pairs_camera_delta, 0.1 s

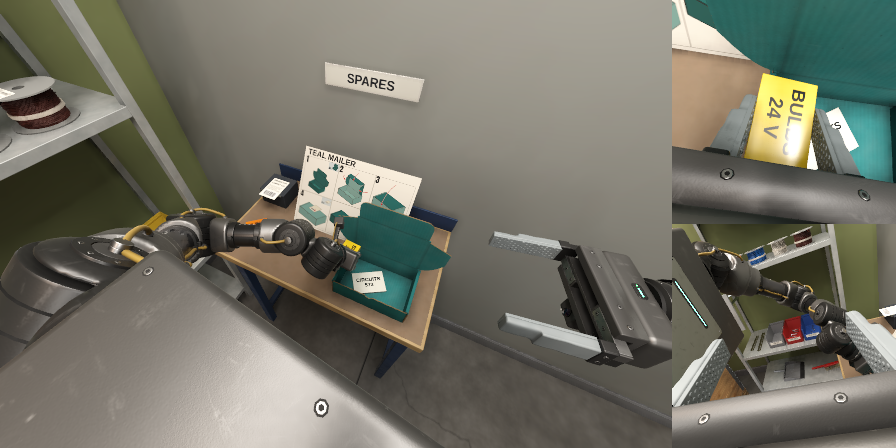R 199 61 288, -94 -21 27, 34 -65 68, 110. L 37 83 757, 33 3 94, 86 40 -31, 51. Base. Camera 772, 0 -64 -77

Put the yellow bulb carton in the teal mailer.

R: position x=+0 y=+0 z=+0 | L: position x=+19 y=+6 z=-8 rotation rx=-1.5 ry=-2.4 rz=-1.3 grip=-3 | base forward=+0 left=+0 turn_left=+0.0
